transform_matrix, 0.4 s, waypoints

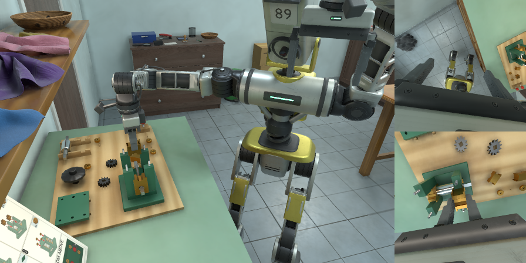R 371 -412 994, 0 0 -100, -74 -68 0, 26. L 392 94 1305, 0 0 -100, 0 -100 0, 110. Base. Camera 969 80 1486, -78 -35 -51, -40 91 0
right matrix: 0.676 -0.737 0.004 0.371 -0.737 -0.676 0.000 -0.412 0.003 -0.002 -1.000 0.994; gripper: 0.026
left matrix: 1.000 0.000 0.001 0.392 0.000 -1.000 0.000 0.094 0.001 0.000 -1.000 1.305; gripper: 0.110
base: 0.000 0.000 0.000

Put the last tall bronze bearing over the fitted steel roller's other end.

right matrix: 0.676 -0.737 0.003 0.371 -0.737 -0.676 0.001 -0.411 0.001 -0.003 -1.000 0.979; gripper: 0.000
